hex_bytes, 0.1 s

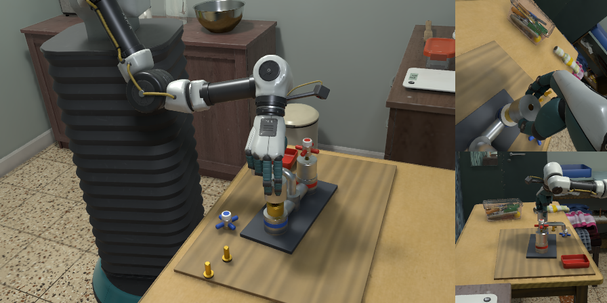R 63 539 797, 0 100 0, -21 0 -98, 41, tips 15 19 124, 24 74 125, 6 75 125, -10 41 58, -21 40 53. Base. Camera 682, -3 50 87, 100 7 0

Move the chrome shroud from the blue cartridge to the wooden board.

80180F77D8007FF7DCBA28008008008008008008008008007FA80B7EE7FE8097F3800800800
